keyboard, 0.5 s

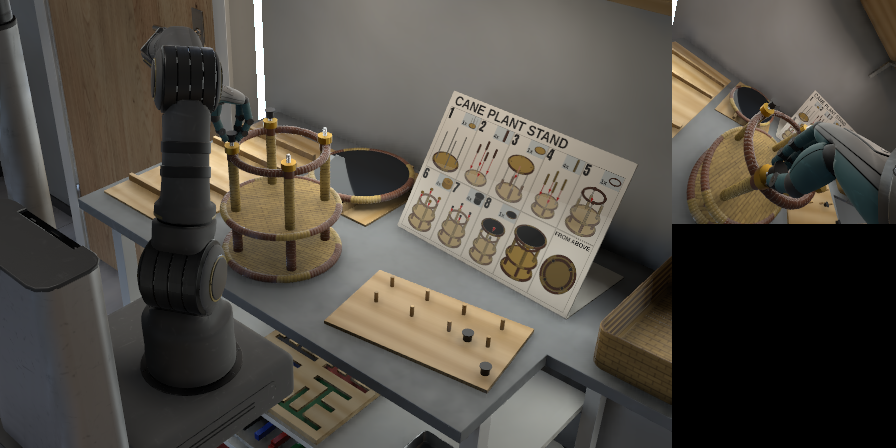R -184 737 1471, 4 100 2, 89 -4 46, 9, tips 12 25 105, 18 47 106, 3 46 105. Base. Camera 1005, 0 53 84, 100 -1 0

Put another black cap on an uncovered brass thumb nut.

> f1 x3 thumb 0 -4 1 index 0 3 1 middle -1 0 0
